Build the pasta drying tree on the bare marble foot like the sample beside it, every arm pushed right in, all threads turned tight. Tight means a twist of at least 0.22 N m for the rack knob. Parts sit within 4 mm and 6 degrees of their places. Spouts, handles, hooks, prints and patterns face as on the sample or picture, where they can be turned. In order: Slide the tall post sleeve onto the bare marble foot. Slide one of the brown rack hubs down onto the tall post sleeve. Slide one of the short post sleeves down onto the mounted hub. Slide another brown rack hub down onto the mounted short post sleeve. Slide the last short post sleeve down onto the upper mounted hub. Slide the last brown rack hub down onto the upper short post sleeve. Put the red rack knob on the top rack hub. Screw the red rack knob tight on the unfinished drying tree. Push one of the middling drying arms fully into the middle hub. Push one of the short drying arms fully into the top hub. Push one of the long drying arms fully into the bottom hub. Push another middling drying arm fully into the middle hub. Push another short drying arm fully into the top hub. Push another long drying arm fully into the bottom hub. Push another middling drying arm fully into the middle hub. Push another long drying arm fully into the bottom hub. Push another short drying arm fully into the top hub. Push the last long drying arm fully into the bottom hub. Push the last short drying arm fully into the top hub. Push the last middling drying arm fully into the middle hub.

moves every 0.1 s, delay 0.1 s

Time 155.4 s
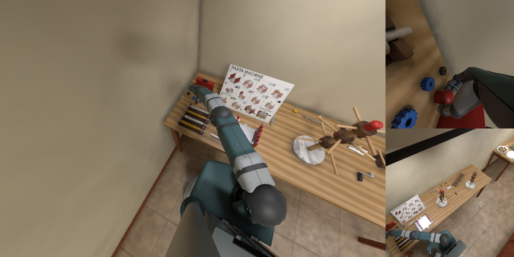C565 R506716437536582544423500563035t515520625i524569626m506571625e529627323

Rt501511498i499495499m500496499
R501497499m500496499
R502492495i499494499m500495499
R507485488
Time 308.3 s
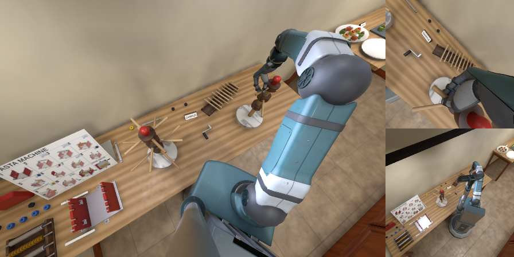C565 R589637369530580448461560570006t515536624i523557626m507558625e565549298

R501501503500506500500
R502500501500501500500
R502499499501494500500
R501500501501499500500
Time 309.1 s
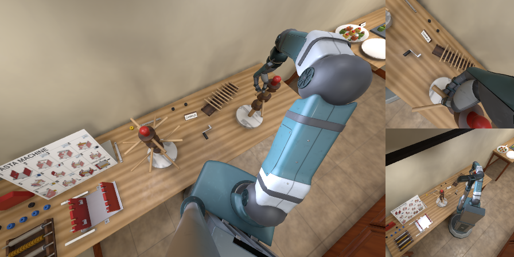C565 R589637369530580448461560570006t515536624i523557626m507558625e565549298

R501501503500506500500
R502501502500502500500
R502499499500494500500
R502499499500496500500
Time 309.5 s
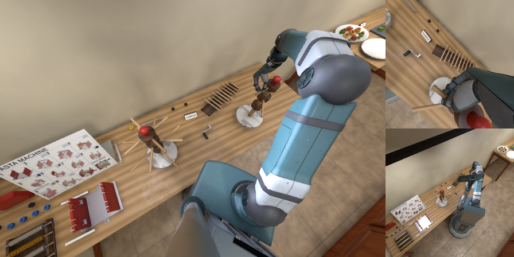C565 R589637369529580447461560570006t515536624i523557626m507558625e565549298

R502500501500501500500
R502500502500502500500
hold
hold
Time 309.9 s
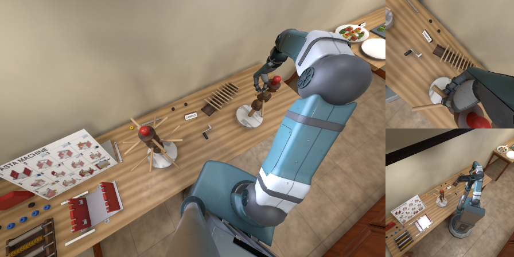C565 R589637369529580447461560570006t515536624i523557626m507558625e565549298

R500500501
R500500501500501500500t500518493i499491496m499491495
Rt500506498i500497499m499497499
R500500500t500499500i500501500m500501500
Rt500497500i499503500m500503500
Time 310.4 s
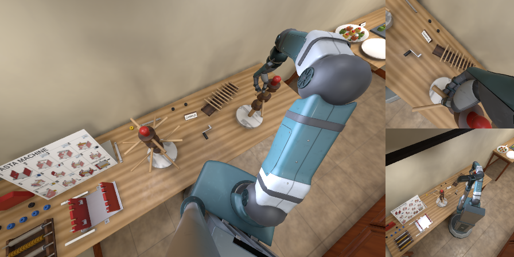C565 R589637369529580447462560570008t515535624i524557626m507558625e565549298

Rt500496500i500505500m500505500
Ri500504500m500504500
Ri500503500m500502500
hold
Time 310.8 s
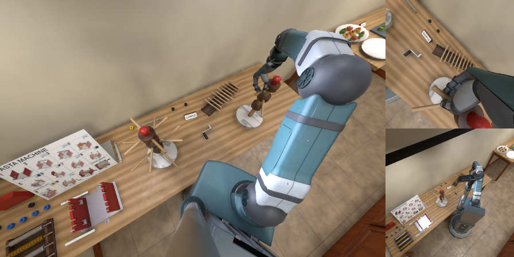C565 R589637369529580447462560570017t515531624i523562626m507563625e565549298

R499499500
R495497499
R489495499i501500500m499500500
R486495500500498500500
R484498503500494500500
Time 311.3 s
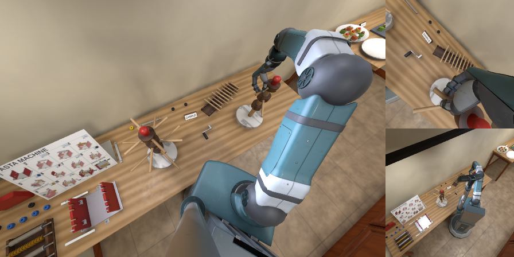C565 R586636369529580447462560570017t515531624i523563626m507563625e564548297

R480505512500484500500
R475512521499474500500
R474520523499470500500
R475528521500469500500
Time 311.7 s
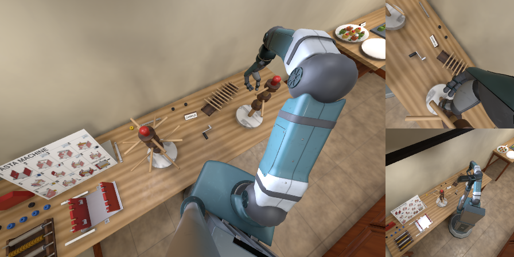C565 R578637375540580455446560559017t515531624i524563626m506563625e560551301

R475536516501469500500
R474542512500468500500
R473546510500469500500
R473549509501470500500
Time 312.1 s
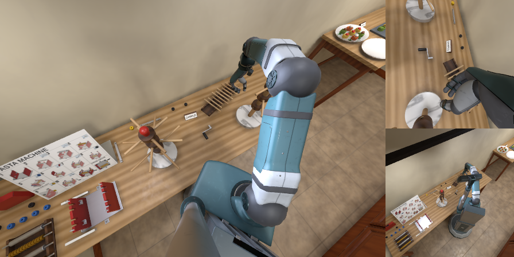C565 R567653383556580478425560527017t515531624i524563626m506563625e554559309

R473548509501470500500
R473546511501469500500
R474544514501469500500
R475541515500469500500
